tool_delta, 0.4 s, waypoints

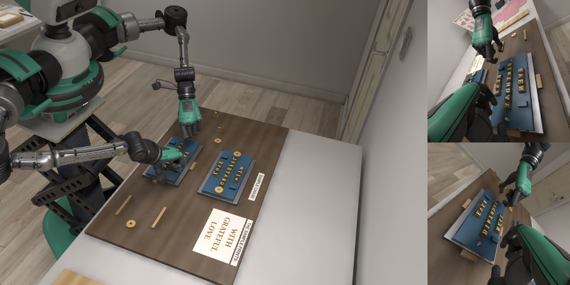R -114 771 774, 18 98 -6, 48 -4 88, 21, tips 16 22 107, 17 72 107, 6 43 74, -10 40 66, -22 39 60. L -77 772 968, 3 100 -3, -15 3 99, 21, tips 17 -22 106, 17 -72 108, 6 -44 74, -10 -40 66, -22 -39 59. Base. Camera 832, 2 63 77, 100 -3 0

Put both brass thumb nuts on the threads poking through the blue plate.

R505385495492516435501t500500500i500500500m500500500r500500500l500500500 L402513511500500454501t500500500i500500500m500500499r500500499l500500500 B500500500
